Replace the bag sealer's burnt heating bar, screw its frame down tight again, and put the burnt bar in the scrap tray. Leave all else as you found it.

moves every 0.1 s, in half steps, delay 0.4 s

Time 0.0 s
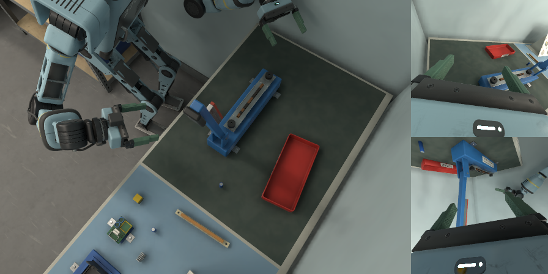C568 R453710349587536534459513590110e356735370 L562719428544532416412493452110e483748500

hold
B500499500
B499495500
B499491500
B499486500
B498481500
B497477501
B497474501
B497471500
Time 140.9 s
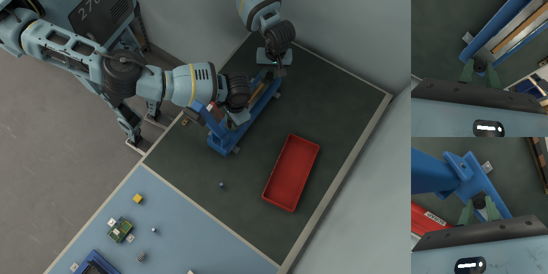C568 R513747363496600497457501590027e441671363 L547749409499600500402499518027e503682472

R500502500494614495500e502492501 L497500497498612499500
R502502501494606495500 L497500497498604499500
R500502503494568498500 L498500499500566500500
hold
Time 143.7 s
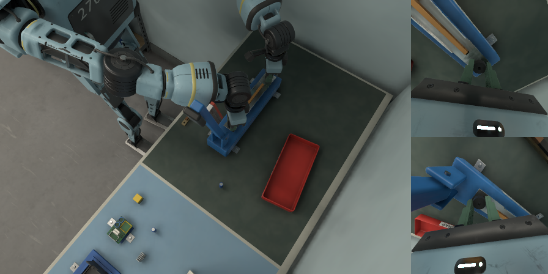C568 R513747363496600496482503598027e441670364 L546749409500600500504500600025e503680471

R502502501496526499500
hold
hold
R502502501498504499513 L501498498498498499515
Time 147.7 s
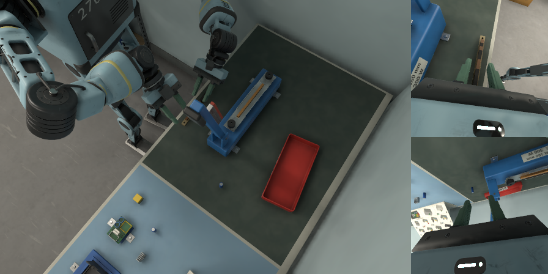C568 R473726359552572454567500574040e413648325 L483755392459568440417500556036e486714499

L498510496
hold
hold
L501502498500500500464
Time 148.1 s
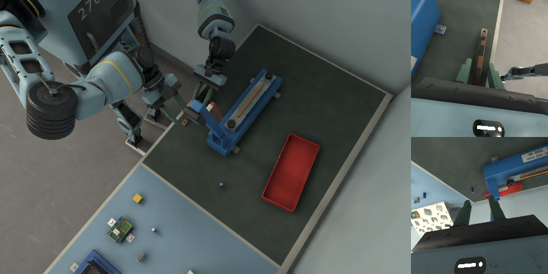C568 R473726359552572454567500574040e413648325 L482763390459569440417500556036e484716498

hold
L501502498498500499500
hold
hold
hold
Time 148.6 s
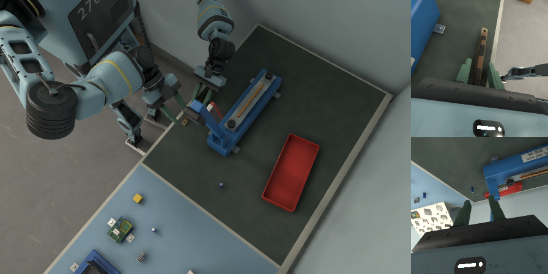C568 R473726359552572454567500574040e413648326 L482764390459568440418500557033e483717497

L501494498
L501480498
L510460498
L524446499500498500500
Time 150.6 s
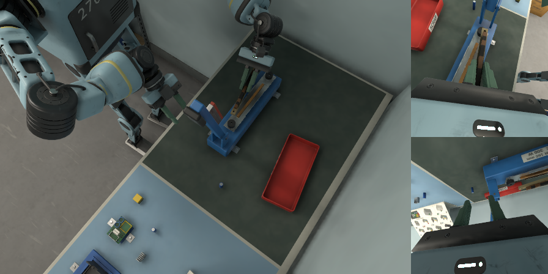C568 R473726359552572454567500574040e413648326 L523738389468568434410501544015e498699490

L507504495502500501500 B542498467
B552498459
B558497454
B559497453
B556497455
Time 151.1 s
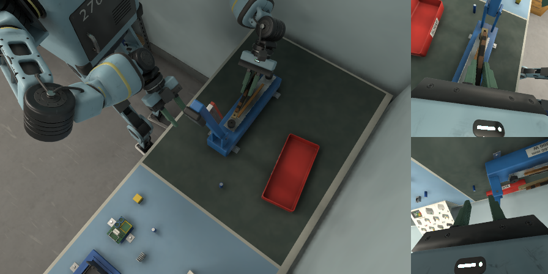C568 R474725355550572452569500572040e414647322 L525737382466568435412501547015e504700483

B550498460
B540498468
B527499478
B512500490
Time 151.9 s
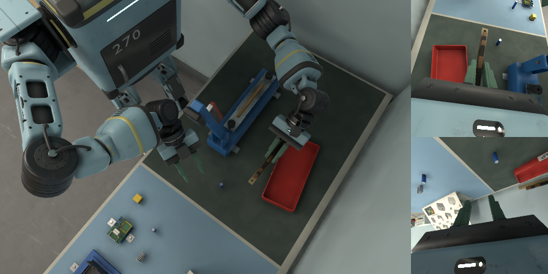C568 R484727311537572442584500554040e417648294 L540739326451568446425500567015e543699430

hold
L500500500
hold
hold
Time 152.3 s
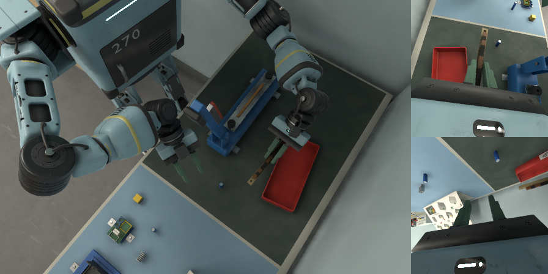C568 R483726311537572441584500554040e417648294 L540738327452568445425501567015e543699430

hold
L511506499500496500500
L525514498500492500500
L548526496500484500500
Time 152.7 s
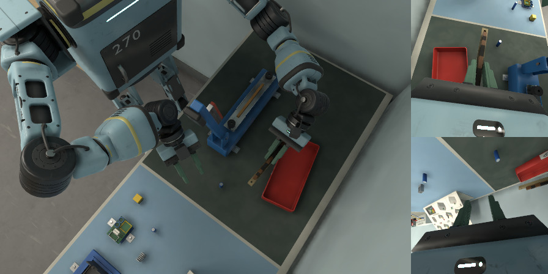C568 R484726311537572441584500554040e417648294 L540738326452568445425500567015e543699430

L566538493500478500500
L576548493500474500500
L573554493500474500500
L549562494500482500500
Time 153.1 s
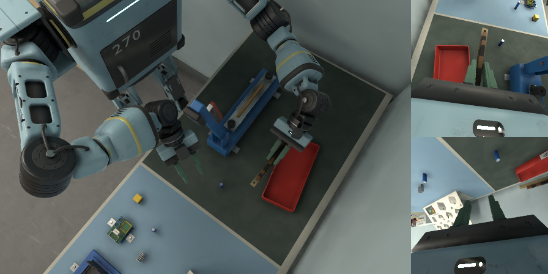C568 R484726311537572441584500554040e417648294 L544740326454568443423500564015e543699429

L523564498
L506552499
L501536498
L501526498
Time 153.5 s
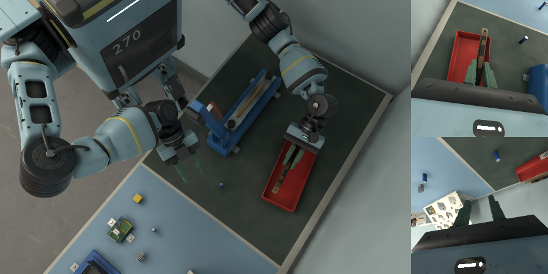C568 R484726311537572441584500554040e417648294 L559751324464568436413500549015e540699424

L500520500
L500510500
hold
hold
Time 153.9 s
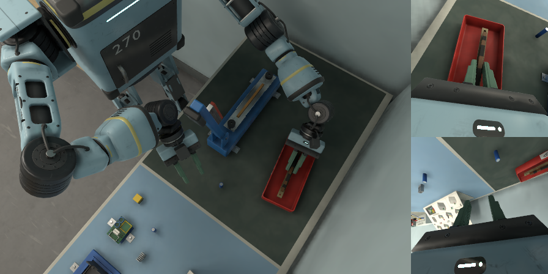C568 R484726311537572441584500554040e417648294 L560761324465568436412500547015e538699419

L500504500
L500506500
hold
hold
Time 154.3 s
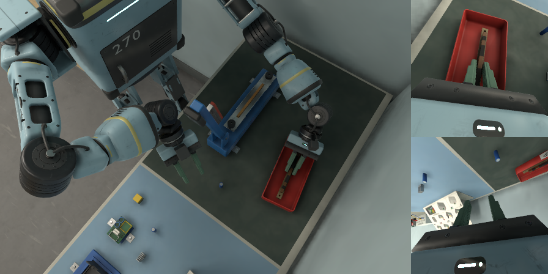C568 R484726311537572441584500554040e417648294 L560763324465568436412500547015e536698417

hold
hold
L500508500500498500527
hold
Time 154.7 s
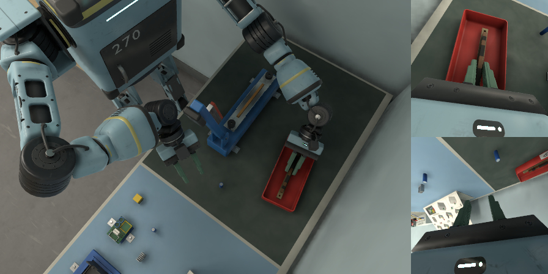C568 R483726311537572441584500554040e417648294 L560763324465568436412500547015e536698416

L499508502
L500508503501500498500
hold
hold
L499500502
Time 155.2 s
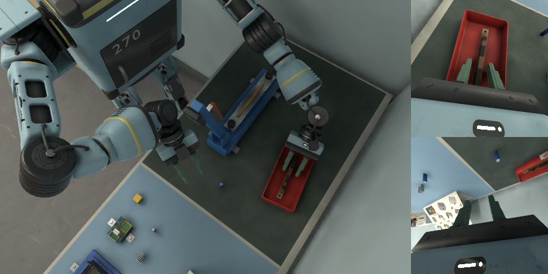C568 R483726311537572441584500554040e417648294 L560763324465568435412500547042e536698417

L497484503
L499462502
L500442500
L500428500
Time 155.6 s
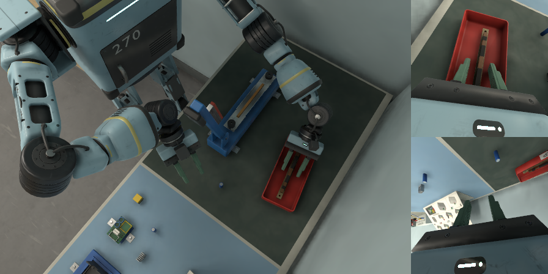C568 R484726311537572442584500554040e417648294 L560763324466568436412500547042e536698417

L499412502
L499416502
L500440500
L498470499
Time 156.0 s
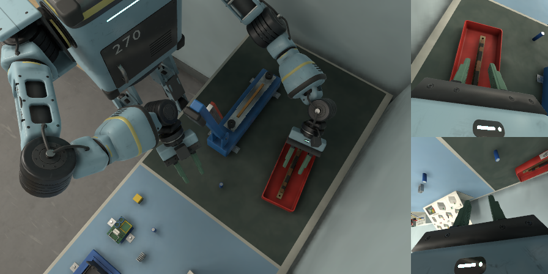C568 R484726311537572441584500554040e417647294 L560754324466569436411500547042e540699423

L498488499
hold
hold
hold
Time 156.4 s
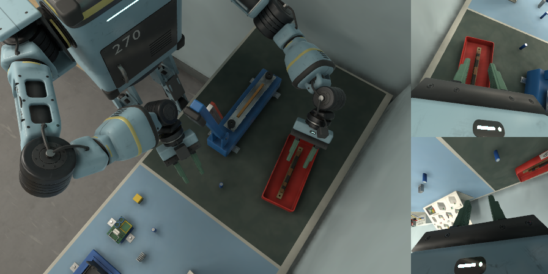C568 R484726311537572441584500554040e417647294 L560739324466569436411500546042e545696429

hold
hold
hold
hold
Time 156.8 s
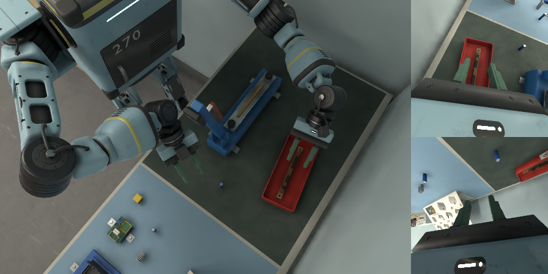C568 R484726311537572441584500554040e417648294 L560738324466569436412500547042e546695429

hold
hold
hold
hold
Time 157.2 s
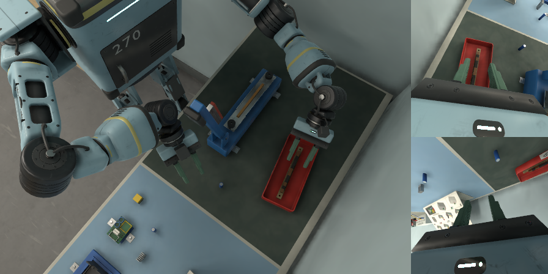C568 R484726311537572441584500554040e417648294 L560738324466569436412500547042e546695429

done
